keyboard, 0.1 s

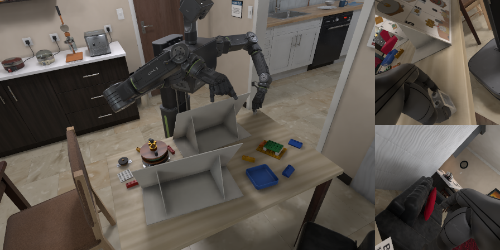R 92 365 668, 28 94 -19, 77 -34 -55, 55, tips 12 -7 104, 12 85 105, 5 36 62, -9 34 55, -18 33 50. L 379 784 1250, 0 100 0, 59 0 81, 15, tips 13 -20 104, 12 -58 105, 5 -37 56, -8 -33 51, -18 -33 46. Base. Camera 817, -5 57 82, 100 8 0

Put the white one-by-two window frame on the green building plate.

R> x1 L> r8 x15 middle 0 0 -2
